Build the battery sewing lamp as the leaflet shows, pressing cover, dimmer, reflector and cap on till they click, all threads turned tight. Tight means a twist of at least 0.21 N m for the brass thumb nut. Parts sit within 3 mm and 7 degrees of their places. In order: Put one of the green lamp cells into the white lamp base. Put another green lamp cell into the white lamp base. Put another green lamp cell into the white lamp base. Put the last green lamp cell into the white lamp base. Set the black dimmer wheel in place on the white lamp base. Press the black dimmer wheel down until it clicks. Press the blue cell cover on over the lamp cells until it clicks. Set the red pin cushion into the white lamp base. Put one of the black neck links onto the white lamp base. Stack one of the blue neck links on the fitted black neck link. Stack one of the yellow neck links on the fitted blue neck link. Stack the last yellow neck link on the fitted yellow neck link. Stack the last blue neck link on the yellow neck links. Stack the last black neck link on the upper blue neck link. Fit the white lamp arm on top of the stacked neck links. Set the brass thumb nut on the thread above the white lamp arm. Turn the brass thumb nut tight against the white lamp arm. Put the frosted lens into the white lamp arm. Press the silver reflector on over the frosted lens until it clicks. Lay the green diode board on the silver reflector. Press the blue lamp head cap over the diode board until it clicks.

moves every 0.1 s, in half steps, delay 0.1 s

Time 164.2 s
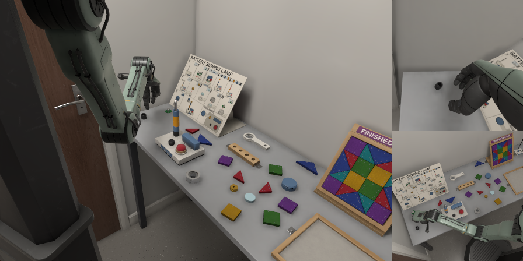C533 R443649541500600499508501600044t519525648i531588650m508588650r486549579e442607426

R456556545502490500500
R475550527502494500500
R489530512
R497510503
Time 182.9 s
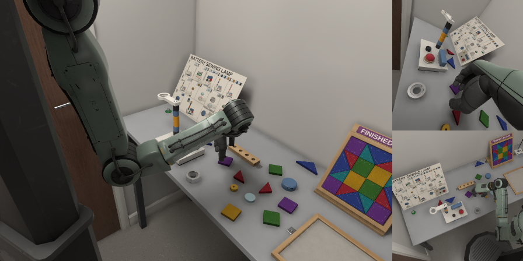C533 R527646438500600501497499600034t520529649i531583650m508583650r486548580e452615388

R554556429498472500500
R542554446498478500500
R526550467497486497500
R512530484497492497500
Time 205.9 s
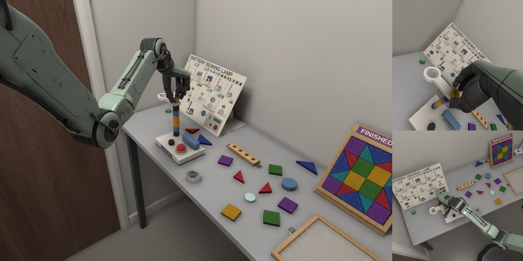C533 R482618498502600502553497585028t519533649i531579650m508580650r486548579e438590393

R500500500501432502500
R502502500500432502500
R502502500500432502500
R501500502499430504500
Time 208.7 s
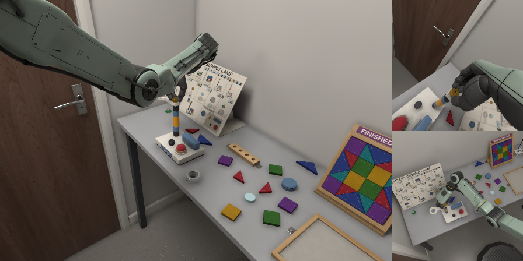C533 R482618498498600501426498567018t518538648i531576650m508574649r486549577e462570410

R496500499500570500500m500492497r500500497
R496500501500572498500r500501497
R496500501500572498500r500501497
R498500501502570499500
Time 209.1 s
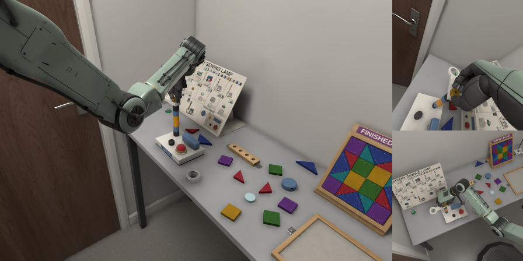C533 R482618498499600502470498595017t518538648i531576650m508574649r486549573e452583399

R498500501500568498500r500501497
R496500501500568500500
R497500503500568500500
R497500503499568498500r500501498
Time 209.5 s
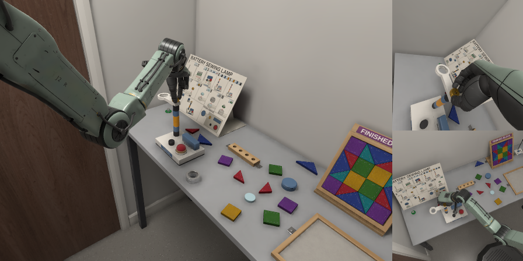C533 R482618498500600503529498596017t518538648i531576650m508574649r486550569e441590393

R497500503499568498500
R497500503499570498500
R499500504499570498500
R499500504499572498500
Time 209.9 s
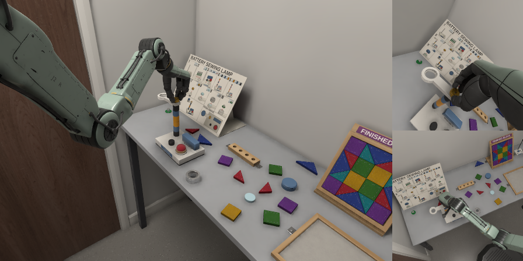C533 R482618498501600502569498572017t518538648i531576650m508574649r486551567e436590395

R499498504498572500500
R499498504498572500500
R499500504499572498500
R501500504499572498500
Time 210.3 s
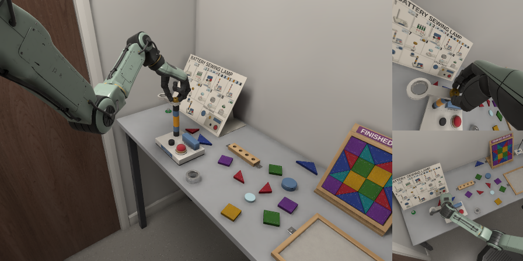C533 R481618498502600501597498525017t518538648i531575650m508573649r486551567e433584405

R501498504498572500500
R501500504498570501500t505517495
R503500505498562501500
R503498505498556500500
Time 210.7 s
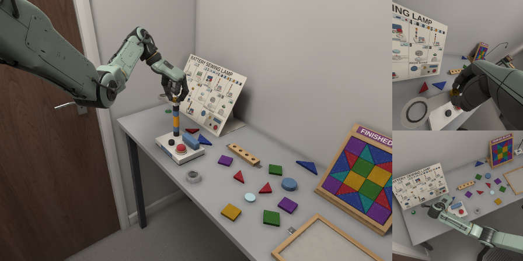C533 R481618498502600500596498471017t518538648i531575650m508573649r486551567e433572419

R501498502498540500500
hold
hold
Rt504516496m500493498
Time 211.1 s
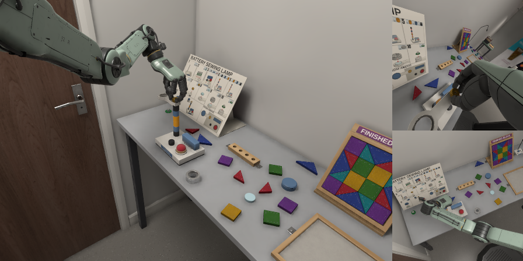C533 R481618498502600499583497444017t518538648i531576650m508573649r486551567e435561428

Rt502508498i499496499m500497499
R501500502498496500500t499500500i500501500m500500499
R501500502498490500500t500499500m500501500
R502500500500482502500i500501500
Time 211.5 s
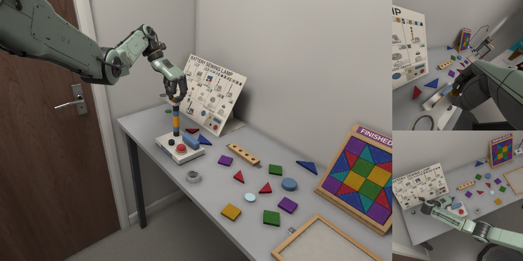C533 R481618498503600499584497445019t518537648i531576650m508574650r486551567e435562428

R502500500500466502500t501500500i500501500m500501500
R500500500500450500500t500499500i500502500m500502500
R499500498500440498500t500498500m500503500
R499500498500434500500i500501500
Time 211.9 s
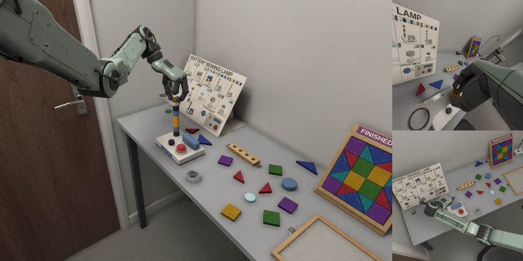C533 R481618498502600499596498474023t518535649i531578650m508577650r486551567e433574417

R500500500500430500500t500499499m500502499
R502500499500430500500m500500499
R500502498500430500500t501499500m500501500r500498505
R500502498502428500500r500499506
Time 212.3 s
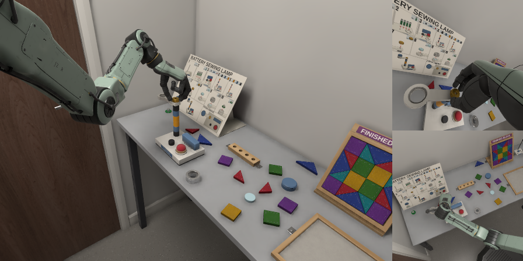C533 R481618498502600500598498520026t518534648i531579650m508578649r486551567e433583407

R500500498502430500500i500501500r500500508
R500500498502432500500r500499507
R500502500500432502500
R502502500500432502500m500501500r500498503
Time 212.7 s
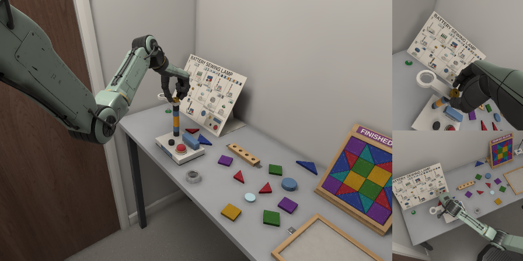C533 R481618498502600502568497573028t519533648i531580650m508579649r486549577e437590395

R502500500501432502500r500499502
R500502500501432502500
R502502500500432502500
R502500500500432502500
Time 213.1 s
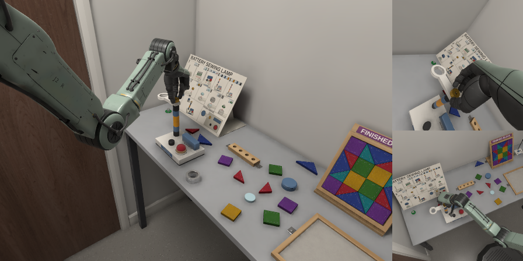C533 R481618498501600502529497596028t519533648i531580650m508580649r486548579e441590393

R502500500500432502500
R502500500500430502500
R500500500499428504500
R500500500499428504500
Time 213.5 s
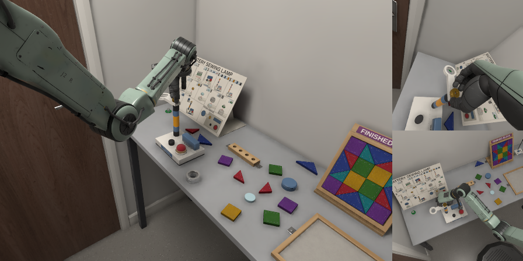C533 R482618498501600503476498597028t519533648i531580650m508580649r486548580e450584397

R500500500500430502500
R502500500498434501500
R500498502498438501500
R500498500500446502500
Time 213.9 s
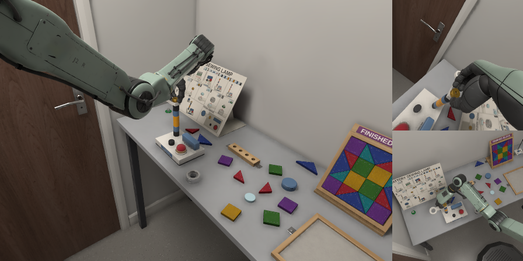C533 R482618498499600502430498571028t519533648i531580650m508580649r486548580e460572408

R500500500500454500500
R500500500500458500500
R500498500500466500500
R500498500498482500500
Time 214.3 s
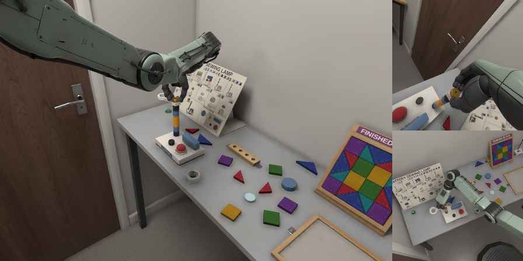C533 R482618498498600501408497540028t519533648i531580650m508580649r486548580e466557418

hold
hold
hold
R500498498502502500500t500502500i500497500m500498500
